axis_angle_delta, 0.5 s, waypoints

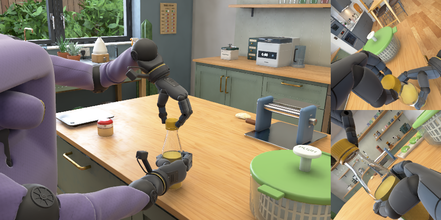R 467 288 83, -23 97 -5, 97 23 0, 40, tips 17 13 105, 26 69 106, 7 69 106. L 472 276 197, 0 0 -100, -93 36 0, 28, tips 17 -15 106, 26 -59 107, 7 -59 107. Camera 530 -577 480, -9 95 -29, 100 9 1

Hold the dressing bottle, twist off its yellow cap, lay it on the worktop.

right position: 0.3 -0.1 0.0; rotation: -0.13 0.61 -0.78 0.4; gripper: 2.6; thumb: 0.3 3.2 -0.9; index: 0.0 -2.5 -0.8; middle: 0.0 -1.4 -0.3
left position: 0.0 0.1 0.1; rotation: 0.01 0.01 1.00 46.5; gripper: 1.3; thumb: 0.5 -2.9 -0.8; index: 0.0 2.0 -0.8; middle: 0.0 1.1 -0.3
